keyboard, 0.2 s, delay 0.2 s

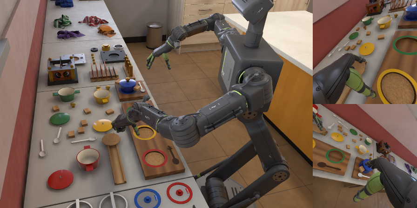R 46 709 1418, 1 100 0, -100 1 0, 96, tips 15 -12 123, 21 106 124, 4 106 125, -13 107 122, -28 104 102. L -106 869 1045, 12 97 20, 92 -3 -39, 96, tips 15 12 123, 23 -102 125, 7 -107 125, -10 -40 66, -22 -39 59. Base. Camera 936, 2 56 83, 100 -4 0

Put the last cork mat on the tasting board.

L> a27 r1 s12 k4 q2 j2
